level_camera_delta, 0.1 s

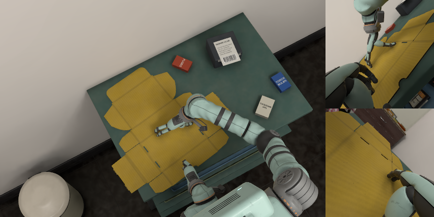R -37 1693 561, -1 100 1, -96 0 -27, 81, tips 8 -31 89, 17 111 88, 1 114 87. L 16 1659 376, -11 97 20, 46 22 -86, 29, tips 13 -10 91, 13 -69 92, 5 -36 62. Base. Camera 2469, -5 93 36, 100 5 0

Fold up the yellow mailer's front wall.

R519514476499500499500t504500500i501499501m502495505 L500500501500500500499t500500500i501501499m500500500 B500500500
